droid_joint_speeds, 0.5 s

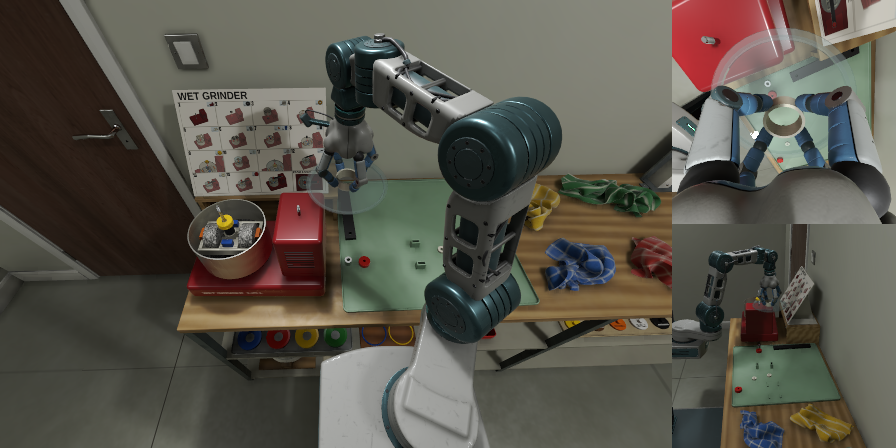R joints 24 -57 10 88 3 81 95, 527 132 307, 1 0 -100, 43 -90 1, 47, tips 0 -33 156, 33 0 156, 0 33 156, -33 0 157. Torso joints 590. Base. Camera 15 162 776, 62 0 -79, -1 -100 0

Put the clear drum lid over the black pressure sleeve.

[-0.44, -0.09, 0.09, -0.17, -0.02, 0.09, 0.03, 0.80, 0.000, 0.000, 0.000, 0.000, 0.000, 0.000, 0.000, 0.000, 0.000, 0.000, 0.000, 0.000, 0.000, 0.000, 0.000, 0.000]
